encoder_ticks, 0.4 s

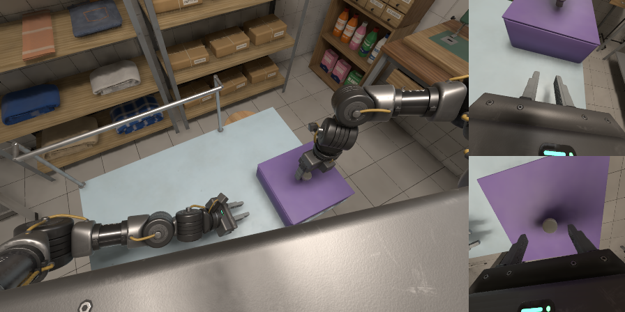R joints 67 54 -97 121 -73 -23 140, 369 -324 156, 0 3 -100, 23 -97 -3, 80. L joints 34 22 -100 102 2 -27 37, 310 -84 78, 21 -78 -59, -97 -25 0, 30. Torso joints 939. Base. Head -12 60. Camera 115 -14 798, 49 -10 -87, -21 -98 0
2811,2659,950,3421,1219,1781,3643,80,2431,2300,905,3210,2067,1737,2472,30,939,0,0,2048,1912,2730

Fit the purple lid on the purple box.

2960,2705,845,3448,1229,1852,3583,80,2431,2300,905,3210,2067,1736,2472,30,938,0,0,2048,1910,2730
